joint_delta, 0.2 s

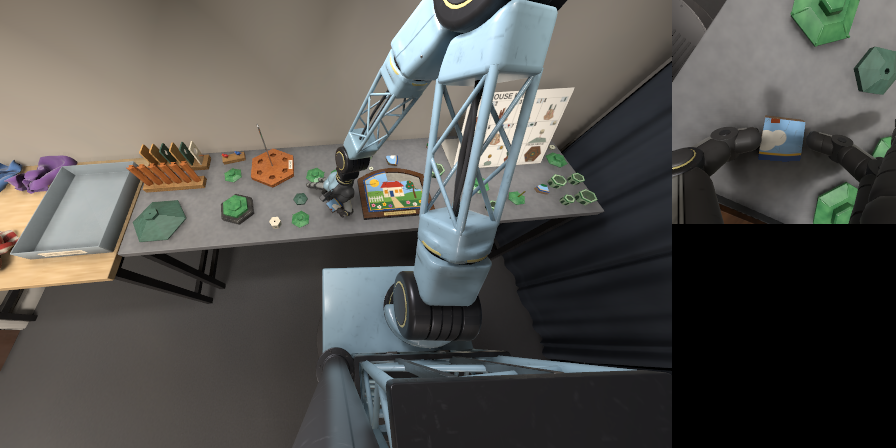R joints 3 33 24 135 -4 10 -19, 493 198 17, 2 22 -98, 77 62 16, 49, tips 0 -37 160, 30 125 157, 0 35 162, -30 121 160. Torso joints 472. Base. Head -2 63. Camera 3 201 803, 45 -1 -89, -3 -100 0

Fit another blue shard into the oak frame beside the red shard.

R495506494500498492501501t500501500i500501500m500500500r500503497 E501500
